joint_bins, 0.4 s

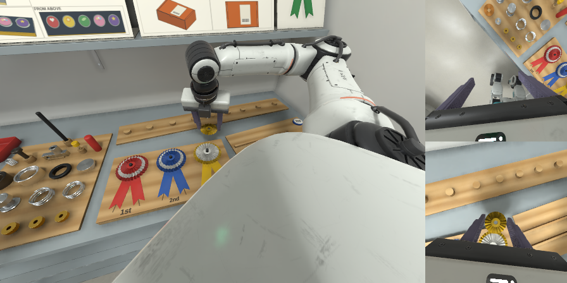R joints 110 74 -101 130 80 -100 111, 384 -376 78, 19 -30 -94, -85 -53 -1, 63. L joints 132 44 -99 103 -55 103 -102, 381 198 248, 0 0 -100, 30 -95 0, 128. Torso joints 286. Base. Head -52 46. Camera 120 -63 416, 43 -55 -72, -78 -62 0

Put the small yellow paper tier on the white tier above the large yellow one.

127 97 128 154 149 119 214 116 128 128 128 128 128 128 128 255 128 128 128 128 128 128
